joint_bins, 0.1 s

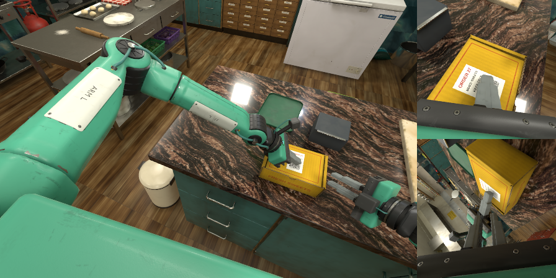R joints 35 81 -69 131 12 -8 -12, 478 -239 1067, 63 66 -41, -58 4 -81, 15. L joints 88 13 -120 92 -91 9 -3, 561 -155 1004, 12 -77 -63, -99 -14 -1, 0. Torso joints 785. Base. Head 17 51. Camera 127 20 1571, 60 18 -78, 29 -96 0

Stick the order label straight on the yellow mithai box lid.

128 128 128 128 128 128 128 35 126 130 131 131 113 131 140 0 128 128 128 128 128 128
